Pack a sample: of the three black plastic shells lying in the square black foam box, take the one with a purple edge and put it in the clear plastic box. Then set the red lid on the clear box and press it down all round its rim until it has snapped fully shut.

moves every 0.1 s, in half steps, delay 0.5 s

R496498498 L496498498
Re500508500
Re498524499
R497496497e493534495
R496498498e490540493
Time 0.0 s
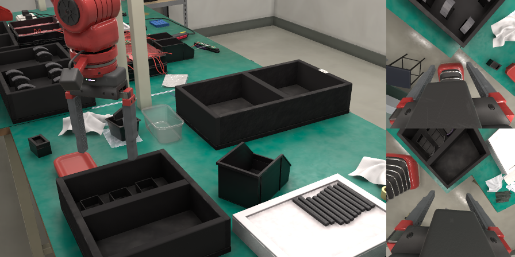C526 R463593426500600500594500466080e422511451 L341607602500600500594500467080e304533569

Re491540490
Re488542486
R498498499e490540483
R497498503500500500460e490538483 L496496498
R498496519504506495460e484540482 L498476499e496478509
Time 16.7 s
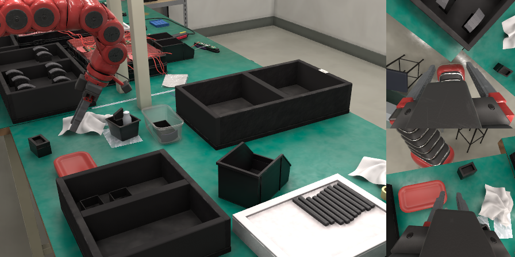C526 R418638543450586490479499598029e415554528 L340625601500600500594500466080e298558576

R496516498
hold
hold
hold
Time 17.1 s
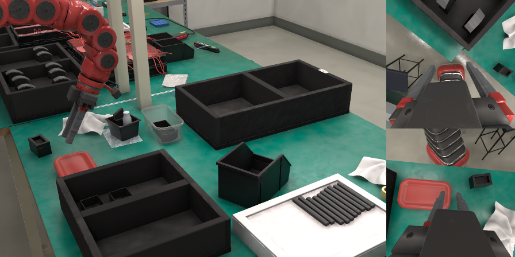C526 R414645538454586479458500591029e414555531 L340625601500600500594500467080e297558576

hold
R498502499
R499508497
R497512497
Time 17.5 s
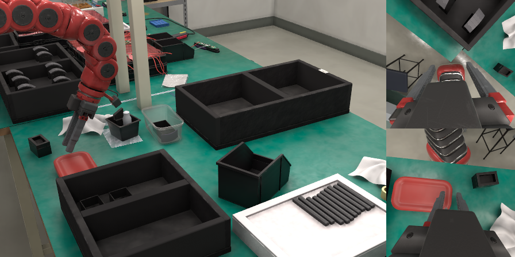C526 R414651538455586478457500590029e414558531 L340625601500600500594500466080e297558576

R497514497
R499512497
R498512499
R498510499
R498508499
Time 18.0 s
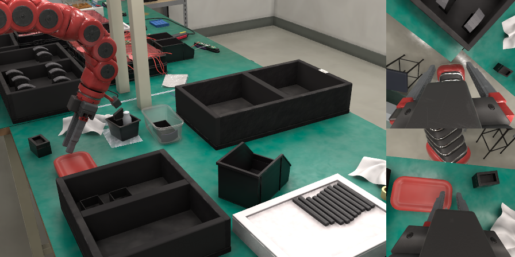C526 R414652538455586478457500590029e415559531 L340625601500600500594500466080e298558576

R500508500
R500506500
R498506499
R498496499
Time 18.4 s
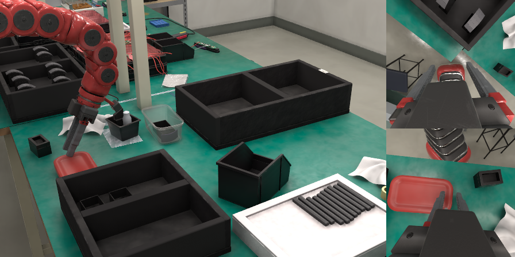C526 R414654537454586478457500590029e415561531 L340625601500600500594500466080e297558576

hold
hold
hold
hold
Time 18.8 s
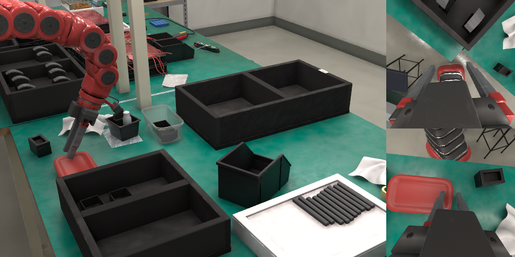C526 R414656537455586478457500590029e415563531 L340625601500600500594500466080e297558576

hold
hold
hold
hold
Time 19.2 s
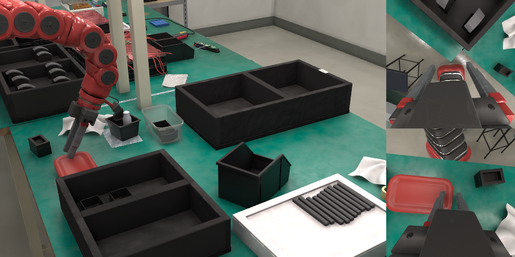C526 R414656537455586478457500590029e415562531 L340625601500600500594500466080e298558576

R498496499500500500471
hold
hold
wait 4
R498498499
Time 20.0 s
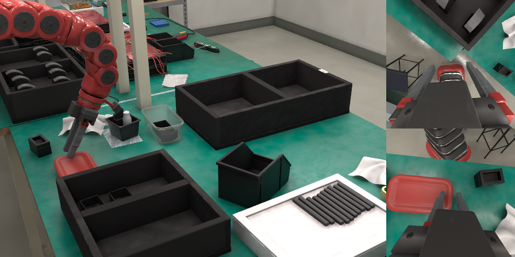C526 R414655537455586478457500590024e415562531 L340625601500600500594500466080e297558576

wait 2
R498492499
R500480500
R503456499
R508430501500504500500
R518416503498518499500
R529416508496536500500
R540426513494560499500
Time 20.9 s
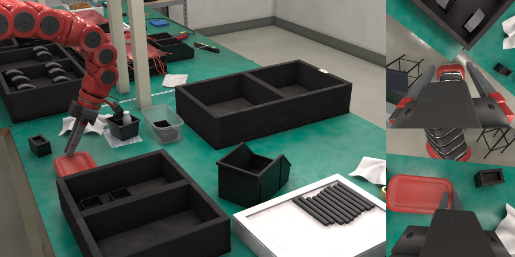C526 R414655537455586478457500590011e415562531 L340625601500600500594500466080e297558576

R549436517493576501500
R557448518493588501500
R562454518493594501500
R562464518493594501500e530522441
